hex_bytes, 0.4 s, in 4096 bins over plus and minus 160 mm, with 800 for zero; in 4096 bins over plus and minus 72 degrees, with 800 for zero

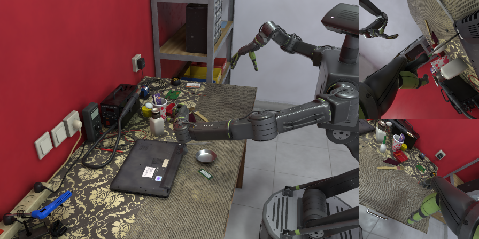R 311 661 1586, 0 100 0, -96 0 29, 96, tips 15 -12 123, 21 106 124, 4 106 125, -13 107 122, -28 104 102. L -63 728 1259, -70 9 71, -71 -4 -70, 0, tips 34 -44 120, 21 -42 65, 6 -40 65, -10 -37 61, -23 -38 56. Camera 880, -1 52 86, 100 2 0

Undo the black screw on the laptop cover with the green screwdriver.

8007FF80080080080000080080080080080080080080080080080080080080080082694F7AF58B8117C6FFF8008008007E781A8217F280B80C7FB80380A80482B81C
